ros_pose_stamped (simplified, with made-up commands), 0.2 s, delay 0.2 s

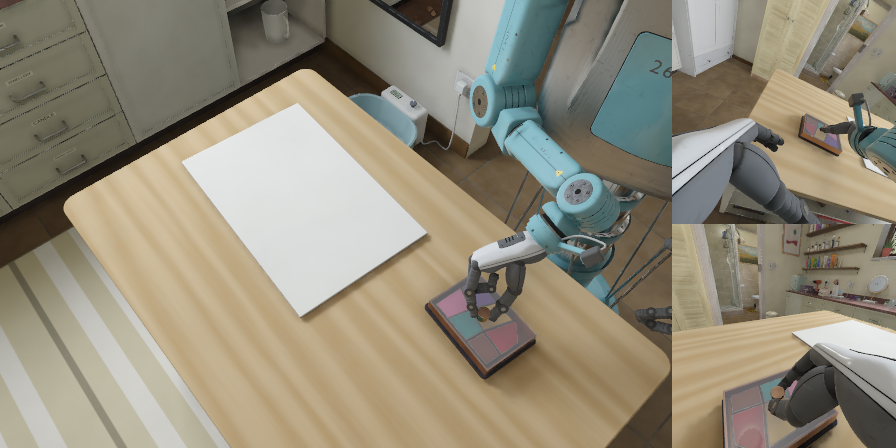R 437 -141 875, 58 13 -80, 24 -97 2, 4, tips 15 33 123, 16 60 125, 7 45 63. L 308 70 939, -21 -85 -49, -93 2 36, 96, tips 15 12 123, 21 -106 124, 4 -106 125. Base. Camera 879 -169 1667, -50 -26 -82, -46 89 0
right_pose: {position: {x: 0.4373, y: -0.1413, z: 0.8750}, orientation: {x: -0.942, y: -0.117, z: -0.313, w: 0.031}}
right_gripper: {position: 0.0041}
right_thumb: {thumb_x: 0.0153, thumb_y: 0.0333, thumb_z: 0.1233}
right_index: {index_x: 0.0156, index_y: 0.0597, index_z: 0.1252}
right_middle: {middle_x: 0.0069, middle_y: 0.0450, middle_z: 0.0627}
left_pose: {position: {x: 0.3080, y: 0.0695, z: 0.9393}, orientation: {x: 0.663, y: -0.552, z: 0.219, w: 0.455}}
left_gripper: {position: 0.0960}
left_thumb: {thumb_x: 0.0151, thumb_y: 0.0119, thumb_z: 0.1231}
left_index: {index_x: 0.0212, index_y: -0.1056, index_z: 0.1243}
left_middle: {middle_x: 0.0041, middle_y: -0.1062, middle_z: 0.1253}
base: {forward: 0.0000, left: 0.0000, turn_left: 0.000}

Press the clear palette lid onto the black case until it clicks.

right_pose: {position: {x: 0.4366, y: -0.1415, z: 0.8756}, orientation: {x: -0.942, y: -0.117, z: -0.314, w: 0.031}}
right_gripper: {position: 0.0085}
right_thumb: {thumb_x: 0.0151, thumb_y: 0.0297, thumb_z: 0.1237}
right_index: {index_x: 0.0154, index_y: 0.0628, index_z: 0.1256}
right_middle: {middle_x: 0.0068, middle_y: 0.0448, middle_z: 0.0633}
left_pose: {position: {x: 0.3078, y: 0.0696, z: 0.9390}, orientation: {x: 0.663, y: -0.552, z: 0.219, w: 0.455}}
base: {forward: 0.0000, left: -0.0001, turn_left: 0.000}
